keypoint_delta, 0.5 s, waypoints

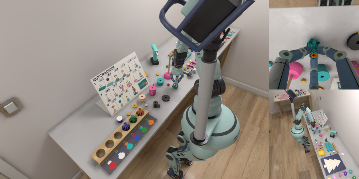R 264 899 984, 0 100 0, -95 0 -32, 18, tips 0 -17 147, 14 8 147, -16 8 146. Base. Camera 970, -4 70 71, 100 6 0

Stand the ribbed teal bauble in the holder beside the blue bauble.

R456418456486499496514499505t500502499i498498499m502499499 B500500500
